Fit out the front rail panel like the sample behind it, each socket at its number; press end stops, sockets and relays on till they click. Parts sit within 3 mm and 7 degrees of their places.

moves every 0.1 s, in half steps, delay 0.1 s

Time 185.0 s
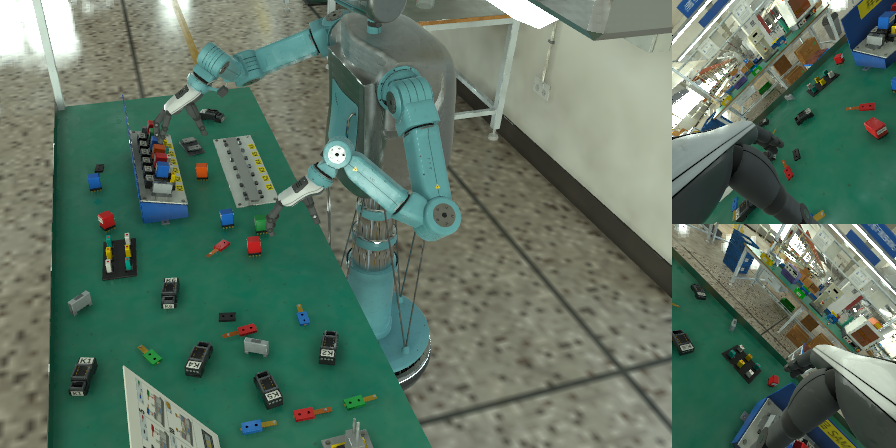C537 R400727650500600500406500466096t515488623i521606624m504606625e436710723 L478749582500600500594500534096t515512623i521394624m504394625e563735571

hold
R500506500e502514495 L500506500
R500522500e508542486 L500520500e502514495
R499540498e510566481 L497538499e504516483
R497550499e509576479 L497554497501500497500e504524483
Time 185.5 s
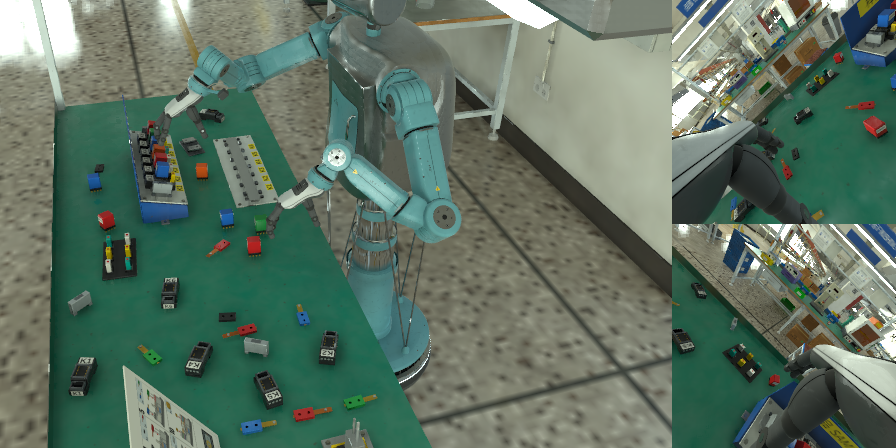C537 R400731650500600500406500466096t515488623i521606624m504606625e437718721 L478753582500600500594500535096t515512623i521394624m504394625e564738570

R500554500e511578479 L495564498502500495500e501536491
R500550500e510572481 L495560498e499542498
R500540500e507564478 L497550499501500497500e497542497
R500524500e504556475 L497534499e491538493
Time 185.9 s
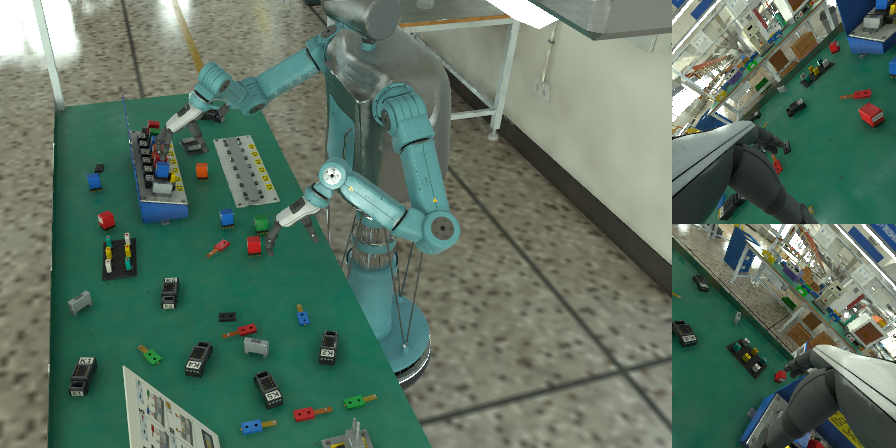C537 R400742650500600500406500465096t515488623i521606624m504606625e439733717 L478766581503600501594497535096t515512623i521394624m504394625e563746569

R502508499e507534478
Re507512489 L500502500
hold
R501502502
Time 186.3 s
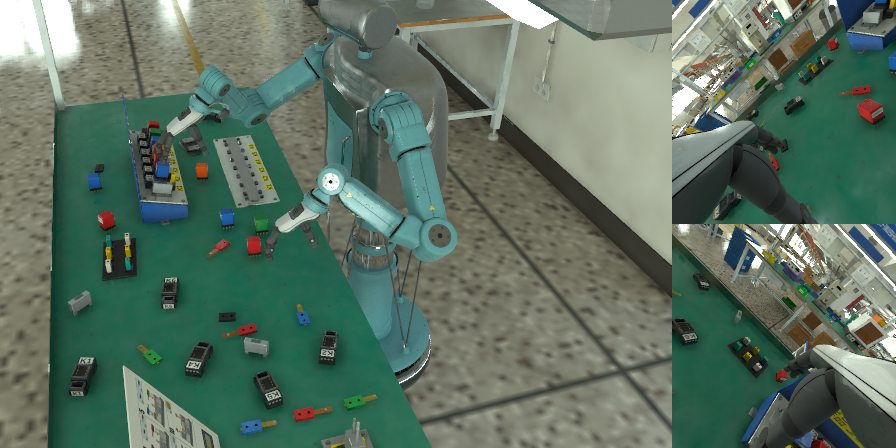C537 R401742650500600500406500465096t515488623i521606624m504606625e440738714 L478768581503600501594497535096t515512623i521394624m504394625e563748568

hold
Lt500499500i500501500m500501500
R501500515e495500515 L496500489500496500500t500494501i500506501m500507500
R503500535e487500539 L491502469500488500500t500489501i500511501m500512500
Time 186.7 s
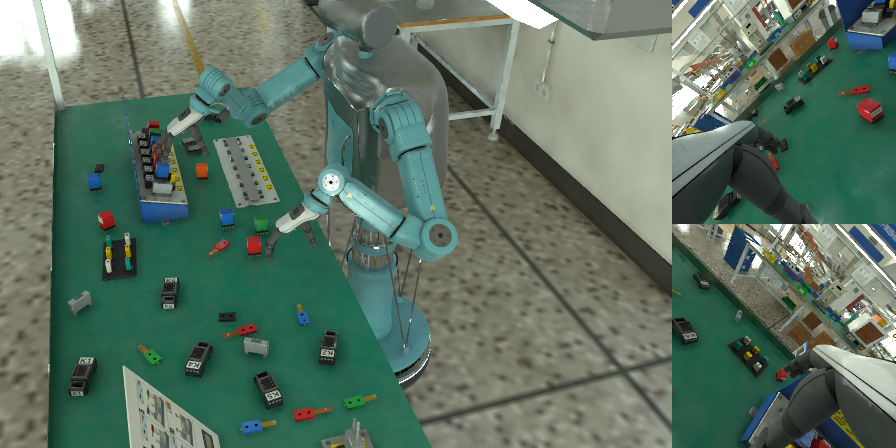C537 R401743651500600500406500466096t515488623i521606624m504606625e440738715 L477768580503600501593497535096t515510623i521397625m504395625e562748568

R503498561e479496570 L482508447500476500500t500486501i500514501m500512500
R507496583e483498585 L476516430498466501500t500487500i500512500m500512500
R508492602e488498599 L471524417498456501500t500488500i500511500m500512500
R509488614e487484620 L468530409498448501500t500494500i500503500m500503500
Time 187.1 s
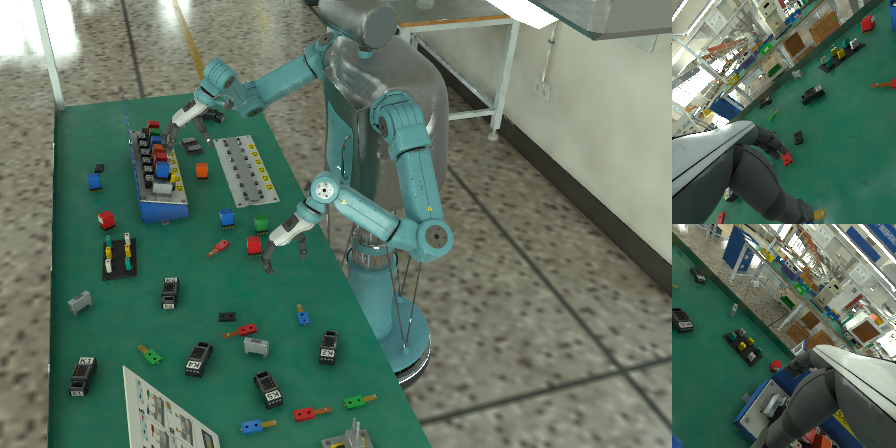C537 R402742667499600500406499466096t515488623i521606624m504606625e436738733 L473771566503600502583497556067t515494624i521412625m504411625e558750568

R509486621e489460641 L468534407499444503500t500498500m500501500
R509484622e499440652 L468536407496444501500t500498500i500502500m500503500
R511482622e515436650 L468536407496444501500t500486499i500510499m500506499
R511480622e535450634 L467534406496444501500t499500500i500499500m500501500
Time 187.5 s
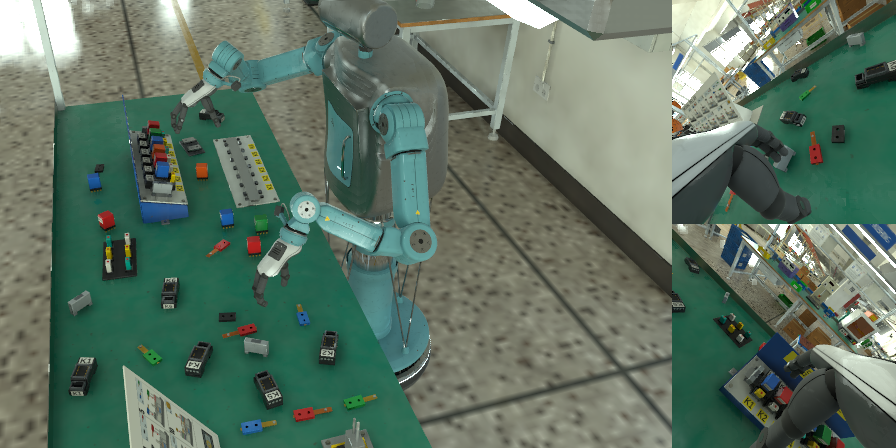C537 R404738692499600500406499466096t515488623i521606624m504606625e437727763 L466778547501600502554497584058t515489624i521416625m504415625e547754570

R509482621e554462623 L469528411496450501500t500501500i500501500m500501500
R509482621 L472520421496460501500i500498500
R511484622 L479512437496470501500i500501500
R511486622 L484506457496480501500
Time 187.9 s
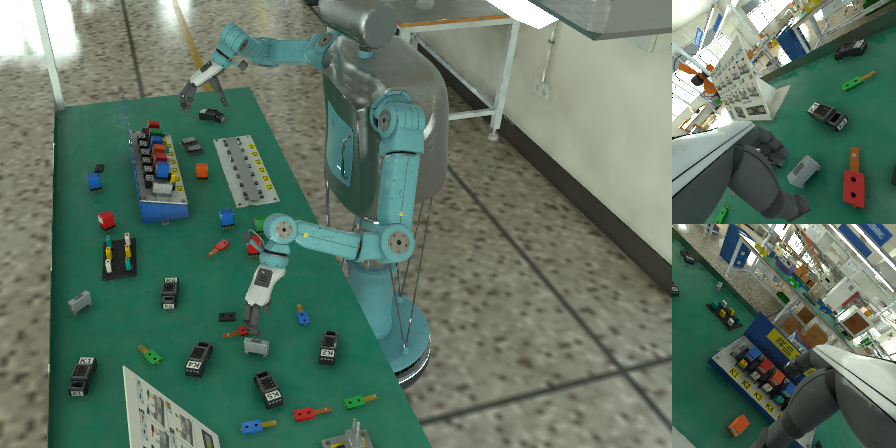C537 R407735718500600500406500465096t515488623i521606624m504606625e451718789 L460783530500600501526499597058t515490624i521417625m504416625e535753571

R510490612 L491502476498490501500
R507492593 L497500491498496501500
R507492570e590364541
R504494550e564406517
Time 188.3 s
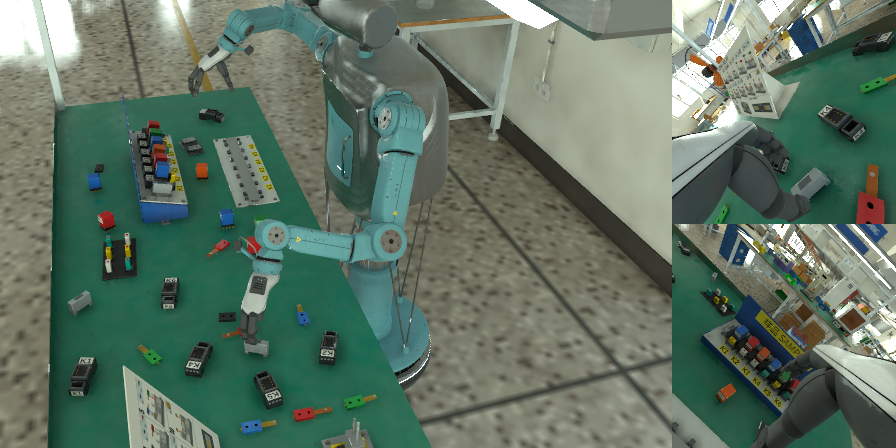C537 R408733737500600500406500465096t515488623i521606624m504606625e469699804 L459783527500600500521500598058t515490624i521417626m504416625e532753571

R499498530e536452506
R499500513
hold
R500500500
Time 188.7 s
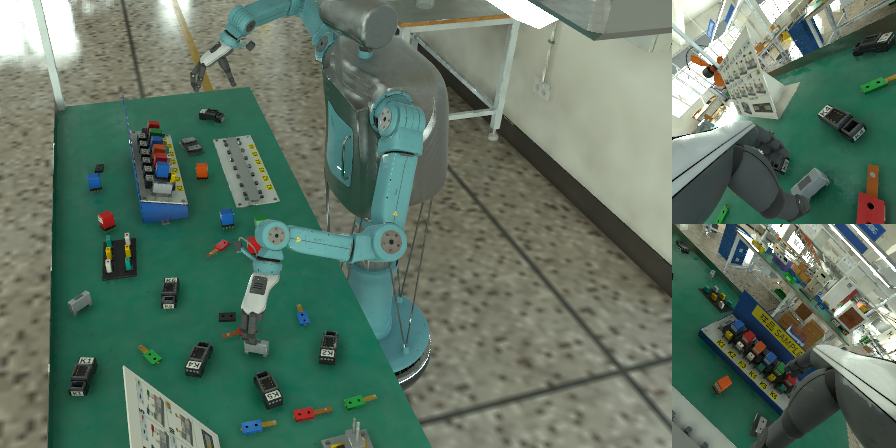C537 R409733742500600500406500466096t515488623i521606624m504606625e478686807 L459783527500600500521500598058t515490624i521417626m504416625e533753571

hold
L500506500t500496500i500504500m500504500
L499526503t500490500i500509500m500509500
L498544505499500498500t500497500i500501500m500501500
L497552503t501487498i500508499m500504499
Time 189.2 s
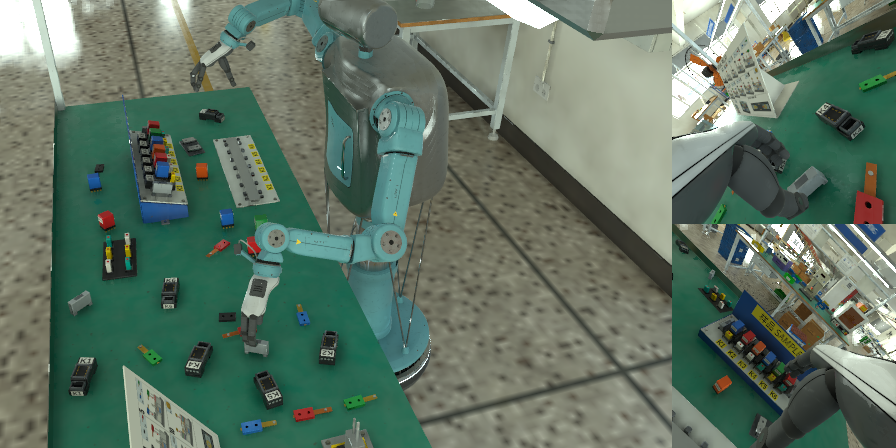C537 R409733742500600500406500466096t515488623i521606624m504606625e478685807 L458787527500600500521500598047t515484624i521422626m504422625e533754571

L498550501t500499500i500503500m500503500
L500536500t500497500i500505500
L500518500t499500501i500502501m500504501
Lt500495500i500504500m500501500
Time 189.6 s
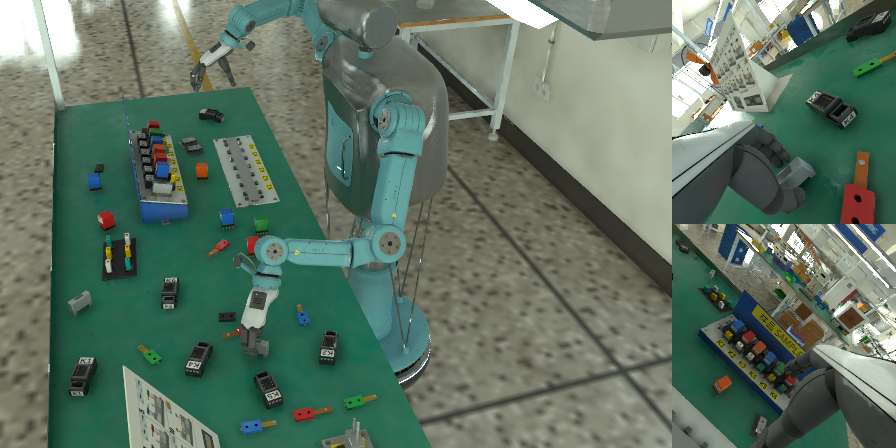C537 R409733742500600500406500466096t515488623i521606624m504606625e478685807 L458796528501600500521500598039t515480624i521426626m504425625e533756574

Lt501480496i500513497m500506498
Lt500499500i500500499m500502500
Lt500504500i500497500
Lt499506502i500496502
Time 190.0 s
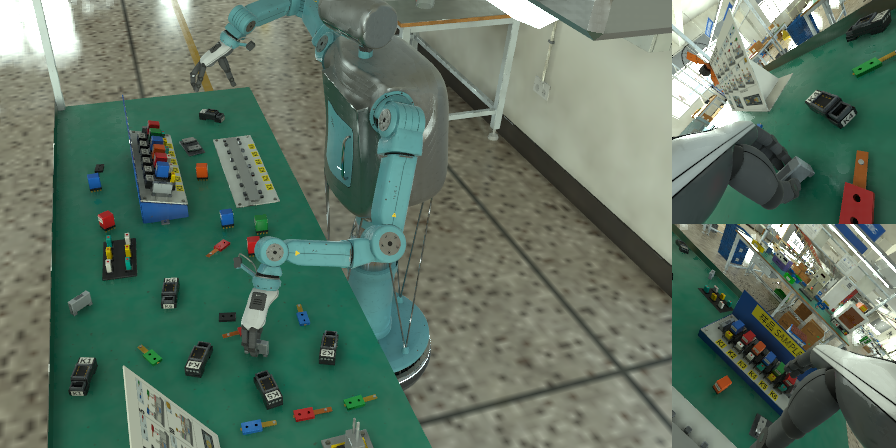C537 R409733742500600500406500466096t515488623i521606624m504606625e478685807 L458796528501600500521500598029t516473624i521430625m504428625e533756574

L502500499t500496501i500506501m500505500
L502502499501500502500t500490500i500511500m500511500
L500502500t500489500i500513500m500512500
Lt500496500i500506500m500511500
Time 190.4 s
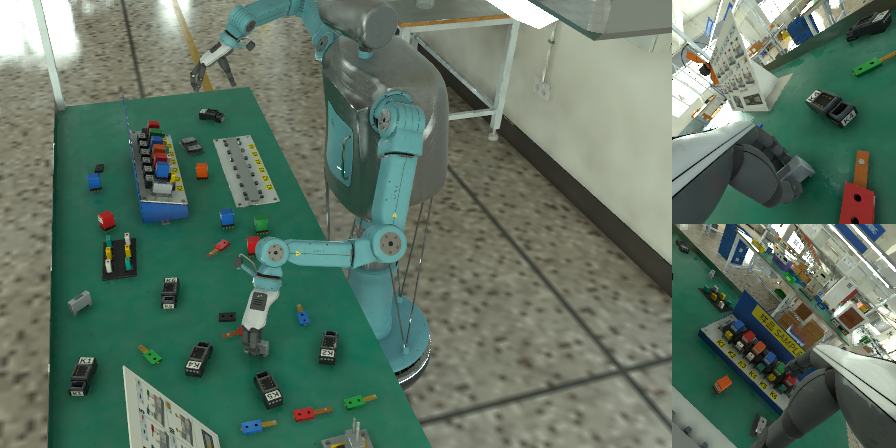C537 R409733742500600500406500466096t515488623i521606624m504606625e478686807 L458796528500600500521500598015t515468624i521438626m504437626e533757574

Lm500506500
L500502500t500496498i500504498m500501499
Lt501487496i499508497m500501498
Lt502481493i499512495m500503497
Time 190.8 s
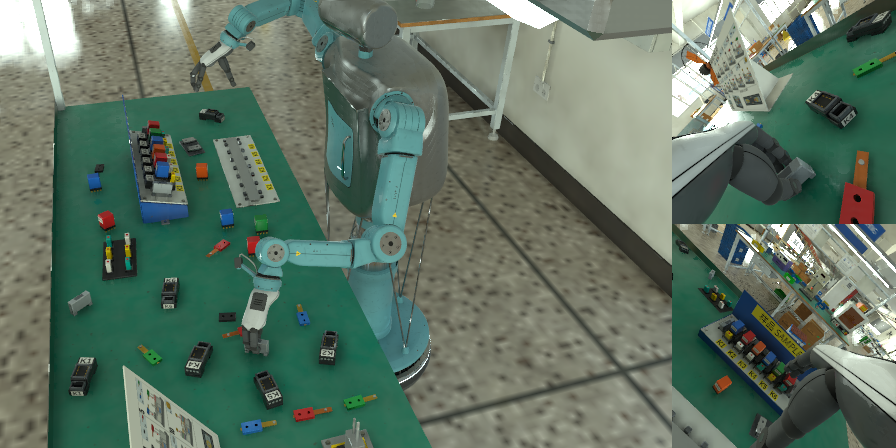C537 R409733742500600500406500466096t515488623i521606624m504606625e478685807 L458796528500600500521500598013t515468624i521441625m504440626e533756574

Lt502481494m500505498
L500494500
L501474502t502483494
L499450509500506500500i500512496
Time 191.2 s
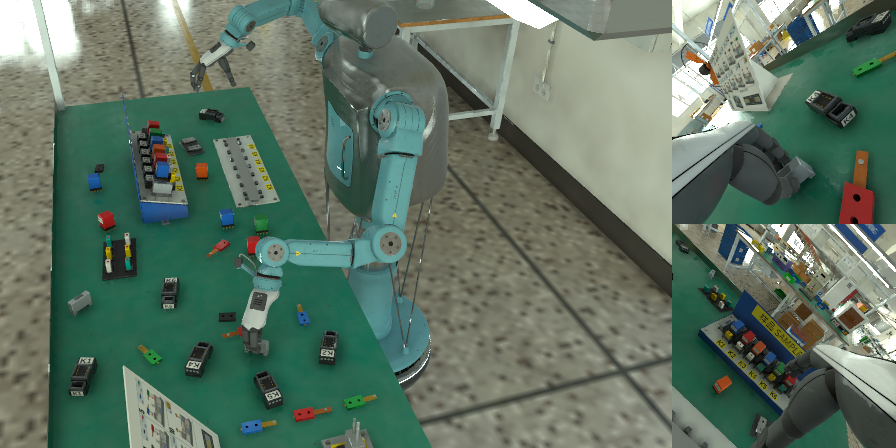C537 R409733742500600500406500466096t515488623i521606624m504606625e478686807 L458794528500600500521500598011t515466624i521441625m504440625e533756574

L496430529500520500500
L493422556502532499500
L491428584502542499500e520488484
L489438609500548500500
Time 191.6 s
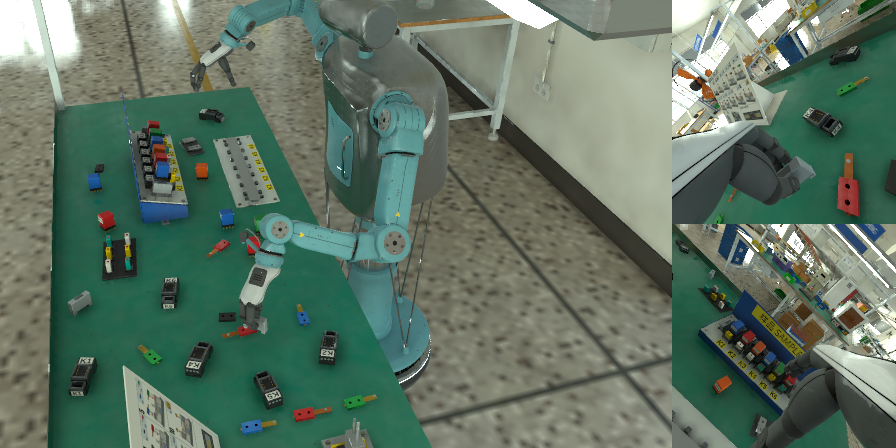C537 R409733742500600500406500466096t515488623i521606624m504606625e478685807 L457781536500600500537500593011t515466624i522441625m504439625e535755571

L488452622499554498500
L488462628502556499500
L487470631502556499500
L486476633502558499500
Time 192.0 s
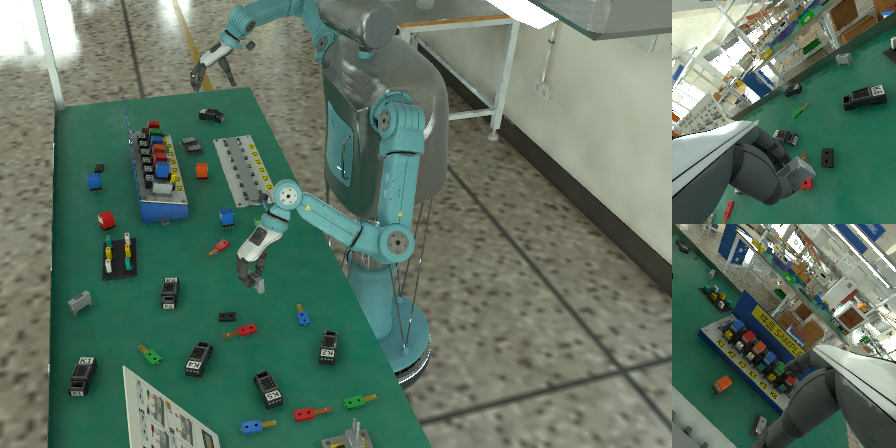C537 R409733742500600500406500466096t515488623i521606624m504606625e478686807 L454770565500600499573501569011t515466624i522441625m504439625e537755571

L486480633502560499500
L486484633502562499500
L484488634502564499500
L484492634502564499500
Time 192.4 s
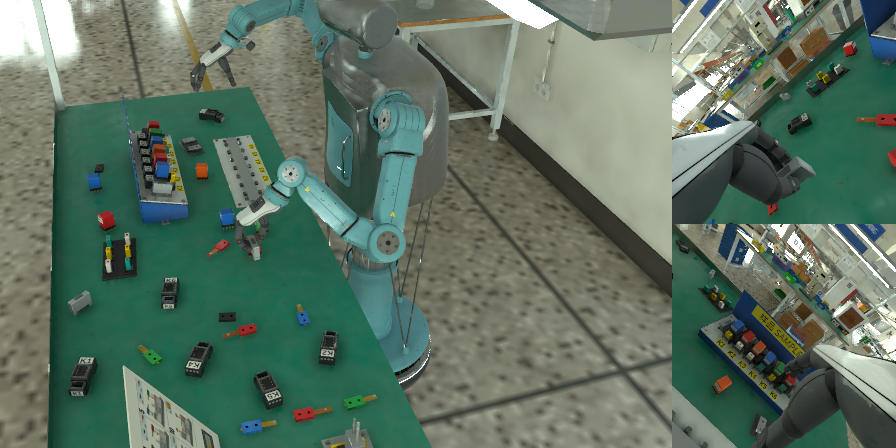C537 R409733742500600500406500466096t515488623i521606624m504606625e478686807 L452767589500600499593500536011t515466624i522441625m504439625e533756573

L485494636502564499500
L486496635503564501500
L486500633503564501500
L486504633502562499500
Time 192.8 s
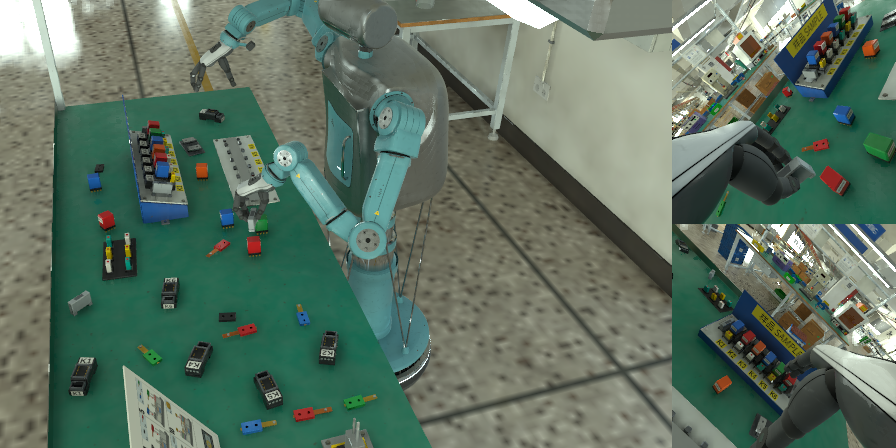C537 R409733742500600500406500466096t515488623i521606624m504606625e478686807 L449766621500600500599500485011t515466624i522441625m504439625e521758580

L485506636502562499500
L485510636502562499500
L486514633503560501500
L486518633503558501500
